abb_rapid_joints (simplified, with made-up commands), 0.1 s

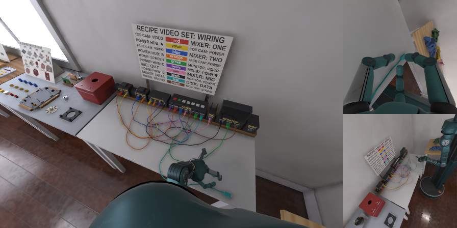R joints 31 -19 132 -29 -77 130, 192 -272 60, -44 -72 -54, -88 22 43, 26, tips 0 -21 153, 19 11 152, -18 10 152. Torso joints 693. Base. Head -18 50. Camera 103 -23 734, 62 -20 -76, -30 -95 0
MoveAbsJ [31.0,-18.9,132.3,-29.2,-76.7,129.6], v10, fine, tool0;
g_MoveTo 25.8;
Set_thumb [0.0,-21.3,152.6];
Set_index [18.6,10.8,152.2];
Set_middle [-18.0,10.4,152.4];
Set_torso [693.1];
Set_base [0.0,0.0,0.0];
Set_head [-17.7,49.8];

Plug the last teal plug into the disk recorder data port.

MoveAbsJ [30.8,-20.1,130.0,-33.8,-76.8,136.8], v200, fine, tool0;
g_MoveTo 25.9;
Set_thumb [0.0,-20.7,152.4];
Set_index [18.8,10.7,152.2];
Set_middle [-17.4,9.9,152.4];
